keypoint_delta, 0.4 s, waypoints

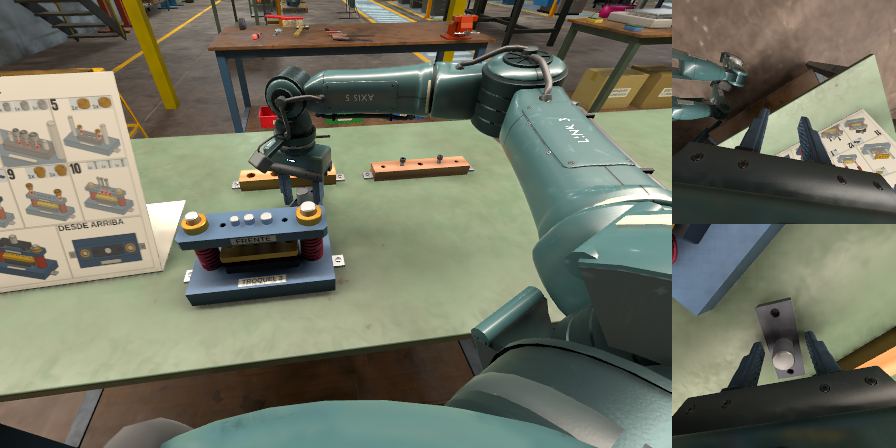R -66 358 450, 1 100 0, -93 1 36, 55. L -496 143 31, 0 100 -1, -79 0 61, 40. Base. Head -32 43. Camera 381, 0 68 73, 100 0 0

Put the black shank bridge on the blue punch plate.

R500506500476500509524500491 L500500501500501499499501498 B500500500
